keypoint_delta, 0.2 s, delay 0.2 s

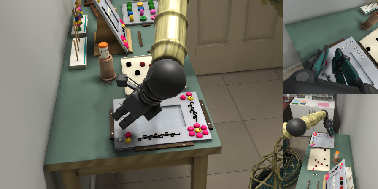R -84 624 770, -48 77 42, 65 0 76, 21. Camera 1510, -4 58 81, 100 6 0

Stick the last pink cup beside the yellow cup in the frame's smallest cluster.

R507474577525506520519506499
